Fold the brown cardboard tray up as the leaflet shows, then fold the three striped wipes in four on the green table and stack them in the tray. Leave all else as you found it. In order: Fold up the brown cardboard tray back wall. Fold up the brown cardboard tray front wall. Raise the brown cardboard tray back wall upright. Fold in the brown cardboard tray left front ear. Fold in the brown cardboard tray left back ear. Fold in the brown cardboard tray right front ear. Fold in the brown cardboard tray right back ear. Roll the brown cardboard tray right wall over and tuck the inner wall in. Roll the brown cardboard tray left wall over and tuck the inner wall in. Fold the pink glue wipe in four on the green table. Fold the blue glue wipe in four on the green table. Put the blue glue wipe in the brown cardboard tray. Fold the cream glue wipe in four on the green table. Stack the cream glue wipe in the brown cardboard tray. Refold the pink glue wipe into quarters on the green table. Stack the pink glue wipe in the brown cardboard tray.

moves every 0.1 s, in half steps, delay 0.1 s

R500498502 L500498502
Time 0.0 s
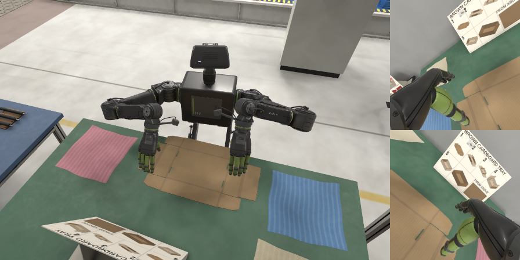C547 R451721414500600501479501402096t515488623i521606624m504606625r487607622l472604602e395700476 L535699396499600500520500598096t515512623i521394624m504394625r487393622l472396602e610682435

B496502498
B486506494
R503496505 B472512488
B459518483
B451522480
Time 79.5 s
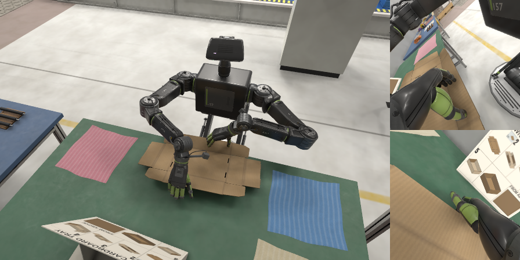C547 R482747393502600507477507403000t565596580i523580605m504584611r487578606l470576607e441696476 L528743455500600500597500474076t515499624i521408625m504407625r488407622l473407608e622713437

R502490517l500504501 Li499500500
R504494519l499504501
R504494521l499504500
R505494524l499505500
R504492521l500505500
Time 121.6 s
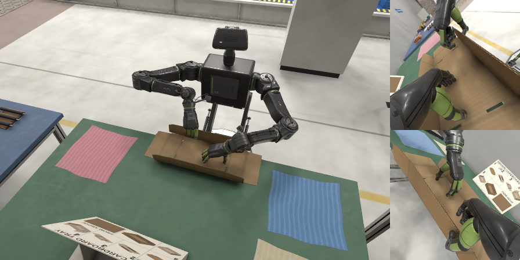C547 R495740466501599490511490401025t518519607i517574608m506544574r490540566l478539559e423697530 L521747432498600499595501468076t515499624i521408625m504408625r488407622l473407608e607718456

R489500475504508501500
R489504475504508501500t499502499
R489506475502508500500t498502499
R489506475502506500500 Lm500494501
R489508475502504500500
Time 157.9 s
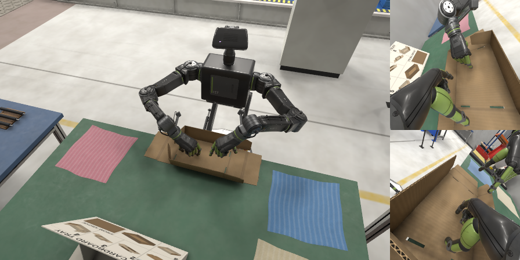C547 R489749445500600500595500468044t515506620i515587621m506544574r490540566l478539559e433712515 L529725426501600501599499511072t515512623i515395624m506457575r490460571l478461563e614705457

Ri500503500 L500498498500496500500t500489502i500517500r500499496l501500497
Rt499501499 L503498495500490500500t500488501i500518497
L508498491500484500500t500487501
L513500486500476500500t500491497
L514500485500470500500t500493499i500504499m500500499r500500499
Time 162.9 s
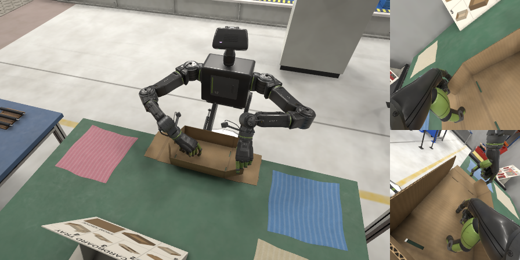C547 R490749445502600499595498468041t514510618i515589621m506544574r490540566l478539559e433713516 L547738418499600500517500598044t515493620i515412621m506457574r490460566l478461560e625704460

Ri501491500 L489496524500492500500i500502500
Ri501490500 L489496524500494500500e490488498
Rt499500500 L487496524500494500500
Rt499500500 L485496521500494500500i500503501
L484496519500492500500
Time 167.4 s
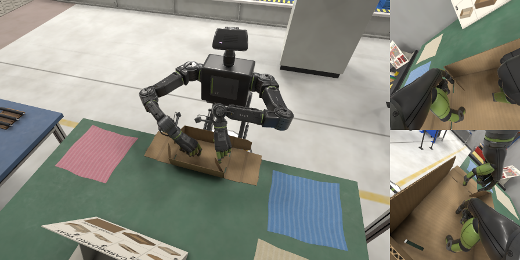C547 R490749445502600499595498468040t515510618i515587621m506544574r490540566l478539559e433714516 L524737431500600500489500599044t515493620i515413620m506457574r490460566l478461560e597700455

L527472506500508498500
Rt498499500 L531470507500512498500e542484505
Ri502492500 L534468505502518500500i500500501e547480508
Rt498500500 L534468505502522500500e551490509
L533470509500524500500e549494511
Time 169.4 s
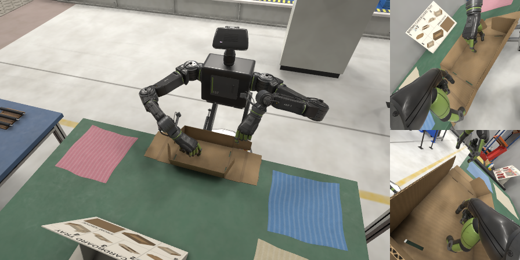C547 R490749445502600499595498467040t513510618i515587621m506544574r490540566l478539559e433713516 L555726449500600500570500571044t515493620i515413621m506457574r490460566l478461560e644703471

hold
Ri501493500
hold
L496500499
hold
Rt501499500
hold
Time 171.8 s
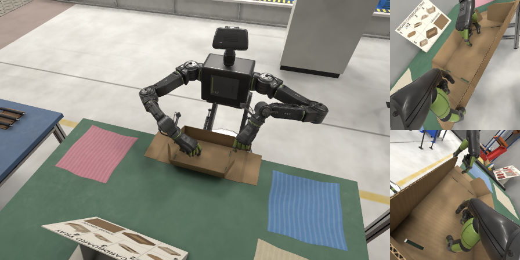C547 R490749445502600499595498468040t515510618i515587621m506544574r490540566l478539559e433713516 L554739445500600500574500567044t516494620i515413621m506457574r490460566l478461560e645708472

L486496481498510500500t498500500
L484496480498512500500
L483494482500512500500
L481494484500512500500
L479494485500512500500t498499500
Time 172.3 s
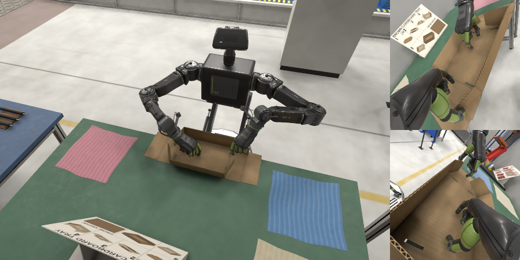C547 R490749445502600499595498468040t515510618i515587621m506544574r490540566l478539559e433713516 L550738439500600500580500560045t515494620i515413621m506457574r490460566l478461560e642708469

L478496489500512500500
Rt500501500 L477496491500510500500t498499499
L475496491500510500500t498498499
L475496493500510500500
Rt500500501 L475496495500512500500t500498500
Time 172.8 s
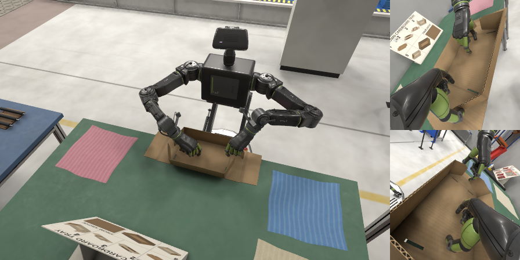C547 R490749445502600499595498468040t515511618i515587621m506544574r490540566l478539559e433713516 L545737436500600500586500551044t513494620i515413621m506457574r490460566l478461560e636709466

L474496496500512500500t500499500
Rt500499500 L474496498500510500500
L473496500500510500500t500499500
Rt499498500 L473496502498510500500t501499500
L472498504498510500500t502499500e482494490
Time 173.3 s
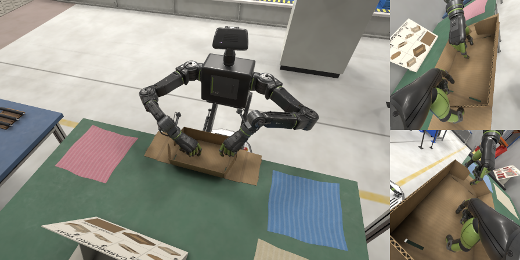C547 R490749445502600499595498468040t515511618i515587621m506544574r490540566l478539559e433713516 L538737435500600500591500542044t513493620i515413621m506457574r490460566l478461560e630709463

Rt499499500 L474498507500510500500
L476498509500510500500
Rt499499500 L475498511500510500500
L477498513500510500500t500499500
Rt499500500 L479498514500510500500t499499499
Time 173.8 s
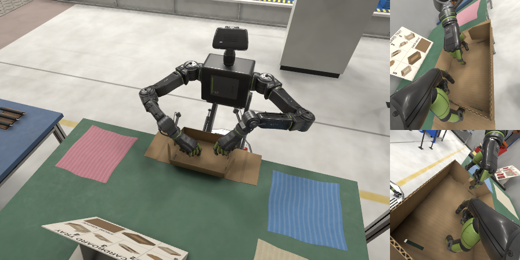C547 R490749445502600499595498468040t515510618i515587621m506544574r490540566l478539559e433713516 L531737437500600500594500533043t514493620i515413621m506457574r490460566l478461560e625708460

L479500514500510500500
L478500516500510500500t499499499
L480500516500510500500
L482500519500508500500t500498500
L481500521500506500500t500498500
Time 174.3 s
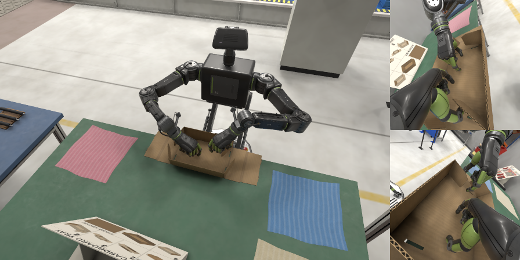C547 R490749445502600499595497468040t515510618i515587621m506544574r490540566l478539559e433713516 L526737440500600499597500523043t513492619i515413621m506457574r490460566l478461560e621709459

L484500519500506500500t499498500
L488500518
L491498514t500499500
Ri500494501 L494498507
hold
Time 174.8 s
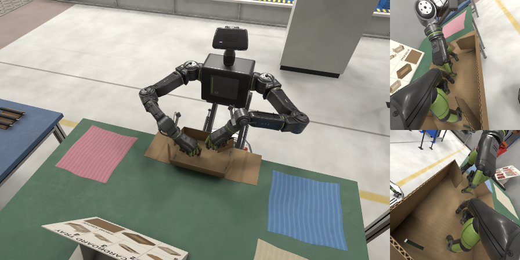C547 R490749445502600499595497468040t515510618i515587621m506544574r490540566l478539559e433713516 L523737445500600500598500519041t511491619i515413621m506457574r490460566l478461560e618709458

hold
Lt501500500
Ri501494501
Lt502500500
Rt500499500
hold
Lt501500500
Ri501494501
hold
Rt501499500 Lt501501500
hold
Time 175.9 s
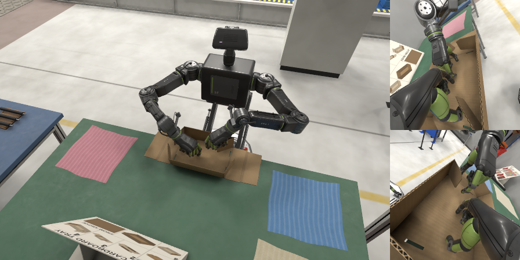C547 R490749445503600499595497468040t515510617i515587621m506544574r490540566l478539559e433713516 L522737445500600500598500519041t513491619i515413621m506457574r490460566l478461560e618709458

hold
Ri501494501
hold
hold
L504492499
L511484494t501499500
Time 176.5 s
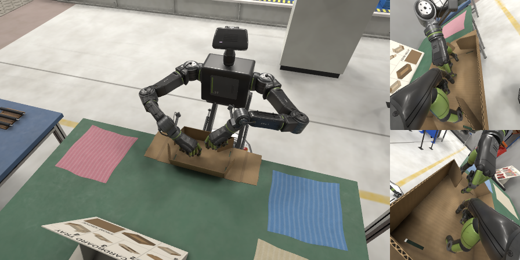C547 R490749445503600499595497468041t515510617i515587621m506544574r490540566l478539559e433713516 L522737445500600500598500519042t513492619i515413621m506457574r490460566l478461560e618709458

Rt500499501 L517476489
L519470486
L522466484500498500500
Rt500499500 L524466485500496500500t500501501
L523470487500494500500t501502501
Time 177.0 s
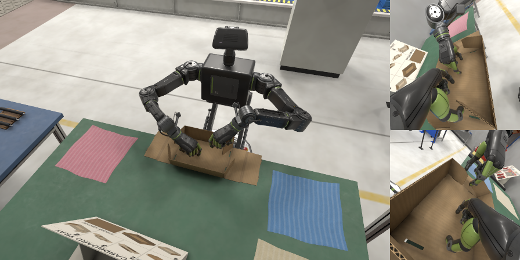C547 R490749445502600499595498468041t515510618i515587621m506544574r490540566l478539559e433713516 L528730441500600500598500520041t514491619i515413621m506457574r490460566l478461560e621707459

L525474487500494500500t501502501
L532484493499494504500t501502500e530494513
L535492497499492504500e539498517
L522498501500494502500e528500512
hold
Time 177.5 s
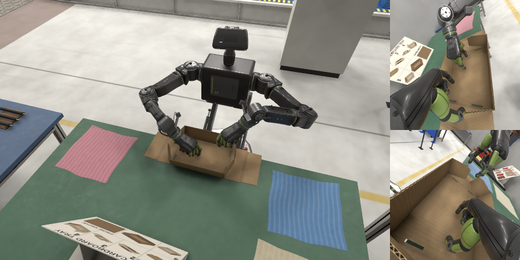C547 R490749445502600499595497468041t515509618i515587621m506544574r490540566l478539559e433713516 L536725439498600499596502527044t515494620i515413621m506457574r490460566l478461560e628705461

hold
L498498502
L502498500t500498498i499504494
Ri501494500 L518498502498496502500t502489489i501512486
L535500501497492505500t501488487
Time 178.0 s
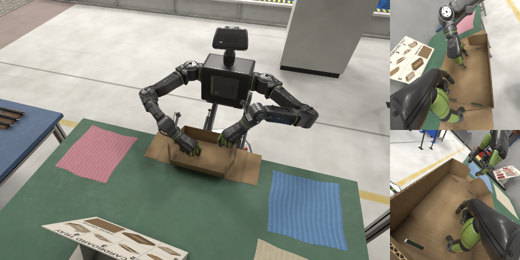C547 R490749445502600499595497468041t515509618i515587621m506544574r490540566l478539559e433713516 L537725439498600499596503527041t515493619i515416618m506457574r490460566l478461560e629705462

Rt499499500 L543500501499490506500t500492495i500501500
L543500501499490506500t500491498i501507499m500500498r500500498l501500498
L542500503499492506500t500499498i500502498m500500501r500500501l501500500
L542500503499492504500t500501496i500500495m500500501r500500501
L543498501497490503500i500498498r500500501l500500501
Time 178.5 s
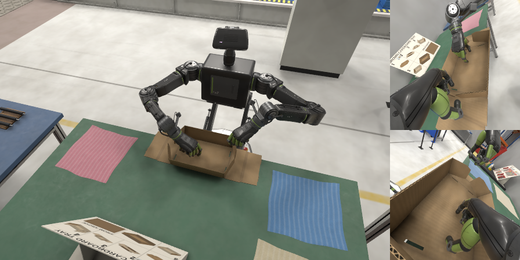C547 R490749445502600499595498467041t515509617i515587621m506544574r490540566l478539559e433713516 L549726439492600497593509535022t516479608i517427608m506457574r490460566l479461559e641707469

L541500501497490505500t501501499
L541500501499490506500
Ri502494501 L540502503499492504500
L536510504499492504500
L534518505497492505500
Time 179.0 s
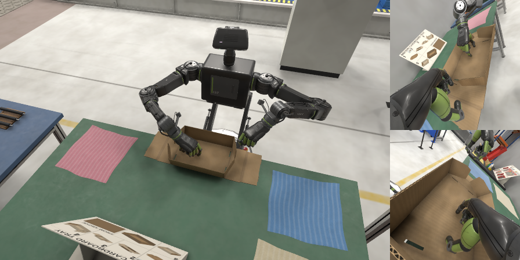C547 R490749445502600499595498467041t515509618i515587621m506544574r490540566l478539559e433713516 L560727439488599494589514543025t517481606i517426607m506457574r490460566l479461559e652708478

L531522507497492505500
L529526508497492505500
Ri501494502 L529528508497492505500
L529528508497494505500
Rt500499500 L528528510497494505500
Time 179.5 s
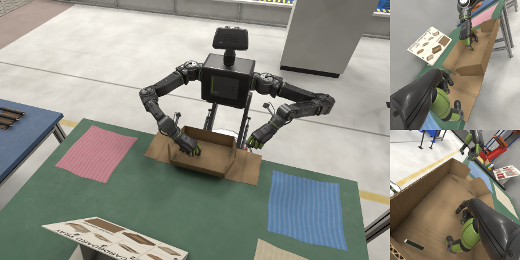C547 R490749445502600499594498467042t514509618i515587621m506544574r490540566l478539559e433713516 L569734441483598489585520549025t517481606i517426607m506457574r490460566l479461559e661709490

Rt501498502i501494501 L528528510497492503500
L523522505499494504500
L516514503499496504500
Rt500498502i501494500 L506508501
L500502500
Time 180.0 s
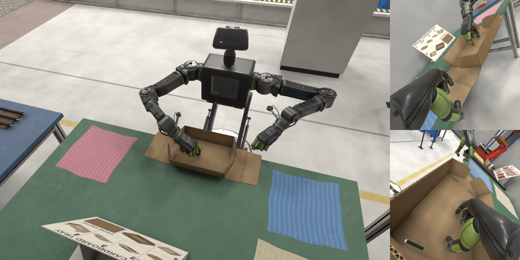C547 R490749445502600499595498467042t515508619i515587622m506544574r490540566l478539559e433713516 L576740442479597487581524553025t517481606i517426607m506457574r490460566l479461559e667708501

Rt500497502i501495500
hold
Rt499496501
R493520503t500496500
Rt500495500i501497500
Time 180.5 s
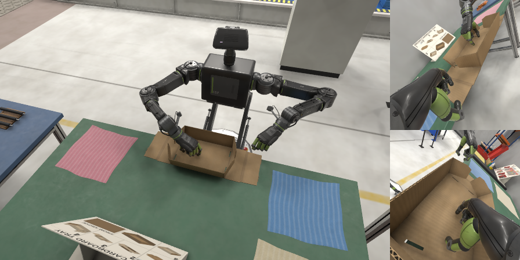C547 R490749445500600499595500467042t514508620i515586621m506544574r490540566l478539559e433712515 L576740442480597487581524553025t517481606i517426607m506457574r490460566l479461559e668708501

L496498499
Rt499495500
Ri501498500
Rt500495500
hold
Rt501495500i501498500
R493522505i501499500
R493524505
Rt501496500 L498500500
hold
R493524503i501499501
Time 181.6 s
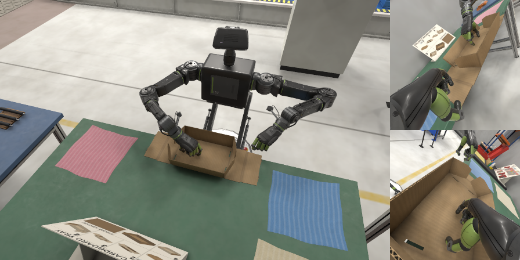C547 R490749445500600499595500468042t514508619i515587620m506544574r490540566l478539559e433713515 L575740442480597487581524553025t517481606i517426607m506457574r490460566l479461559e668708501

hold
Rt502496500
Rt502497500
L498502498500504500500
R493526505 L499506494500508502500
Rt502498500i501500502 L503512488499516504500
L504516482497522503500
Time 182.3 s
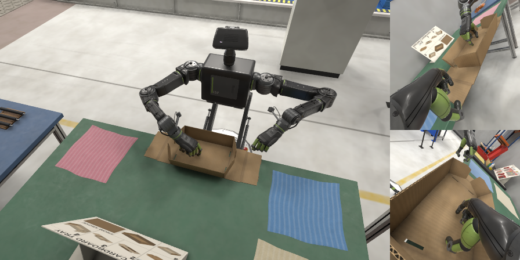C547 R490749445501600499595499468042t515508618i515587621m506544574r490540566l478539559e433713516 L576741441478597487583525549025t517481606i517426607m506457574r490460566l479461559e668708501

Rt502498500 L505518478497526505500
R495526503t501499500 L507520479499528506500
Ri500499501 L506522483499526506500
Rt501500500 L503524488497522505500
L499526496497518503500
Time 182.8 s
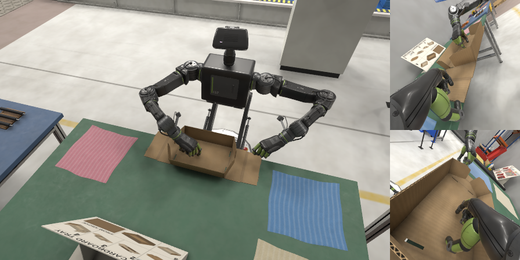C547 R490749445502600498595498468042t515508618i515587621m506544574r490540566l478539559e433713516 L577746437470595491591531528025t517481606i517426607m506457574r490460566l479461559e666710498

L498528500499516504500
L496524501499514504500
L498518502500510502500
Rt501500500 L496512501500506502500
L494506501
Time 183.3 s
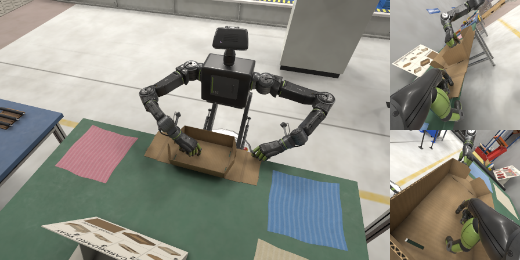C547 R490749445502600499595498468042t515508618i515587621m506544574r490540566l478539559e433713516 L577753437467594494593534516025t517481606i517426607m506457574r490460566l479461559e665712496

L490502498
L486500497
L484500497
Ri500499500 L484500499
L486498499
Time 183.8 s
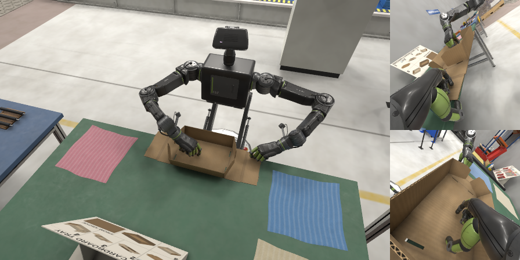C547 R490749445502600499595498468042t515508618i515587621m506544574r490540566l478539559e433713516 L574754437466594494593534515025t517481606i517426607m506457574r490460566l479461559e664713495

L486496499
Ri500499501 L486496499
L488496499
hold
L496498499
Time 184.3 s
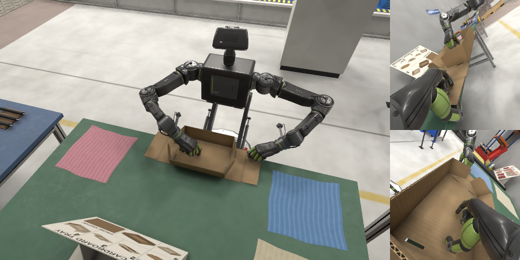C547 R490749445502600499595498468042t515508618i515588621m506544574r490540566l478539559e433713516 L571753437466594494593534515025t517481606i517426607m506457574r490460566l479461559e663714493

hold
hold
hold
Lt500499500
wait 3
Ri500499502 L498494500500502498500
L498488502501506496500t499499499
L496480501501508494500
Ri500499501 L494476501501508494500e493492486
L494474501501506494500
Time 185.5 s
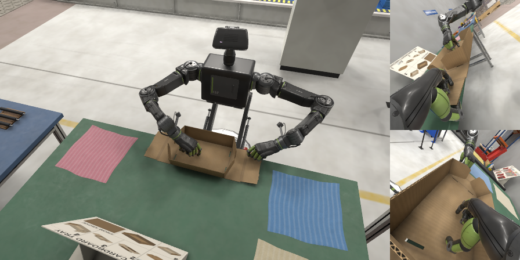C547 R490749445502600499595497468042t515508618i515587621m506544574r490540566l478539559e433713516 L571751437468595496594532512024t516480606i517426607m506457574r490460566l479461559e662714491

L493474503501506496500t501500500
L491476502501508496500t501501500
L489474502501508494500
L489474504499508494500
L489474504499506496500
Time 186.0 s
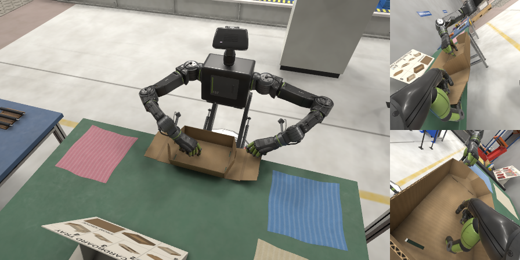C547 R490749445502600499595498468042t515508618i515587621m506544574r490540566l478539559e433713516 L570744438472596499596528506025t517481606i517426607m506457574r490460566l479461559e660712488

L487476503501506496500
L487476503501508496500
L489480504501506496500t500499500
L491486504501504496500t501499500
L494492501
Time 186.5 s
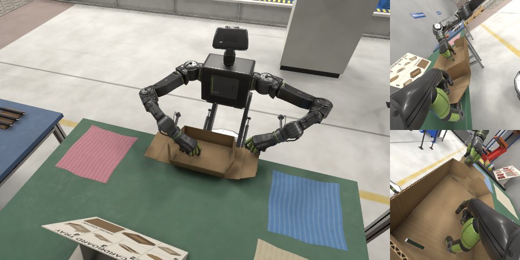C547 R490749445502600499595498468042t515508618i515587621m506544574r490540566l478539559e433713516 L567738439475597500597525500025t517481606i517426607m506457574r490460566l479461559e657712484

Lt502499500
hold
hold
L493494503500502500500
Ri500499500 L489488504498504498500
L485482505499506496500t501499499
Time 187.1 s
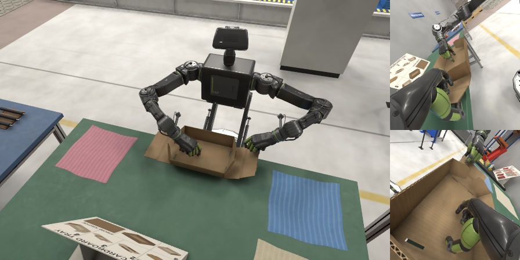C547 R490749445502600499595498468042t515508618i515587621m506544574r490540566l478539559e433713516 L567737439476597501597524498025t518481607i517426607m506457574r490460566l479461559e656711483

L480478508499508496500
Ri500499501 L478476508499508496500
L478476509501508494500
L478476509501508494500
L478478509499508494500
